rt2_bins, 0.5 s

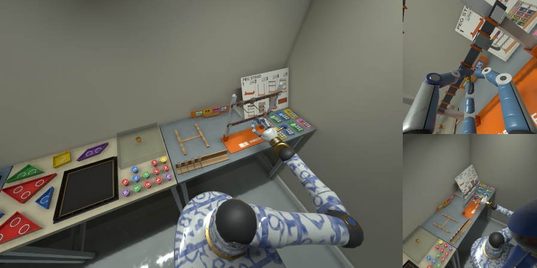R 473 -427 143, 100 -2 2, 3 2 -100, 21, tips 0 -19 146, 16 9 146, -16 9 147. Base. Head -22 48. Camera 13 121 739, 62 -25 -74, -38 -93 0

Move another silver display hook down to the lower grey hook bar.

0 79 136 142 129 132 134 217 128 128 128 128 128 128 128 128 128 128 128 128 128 128
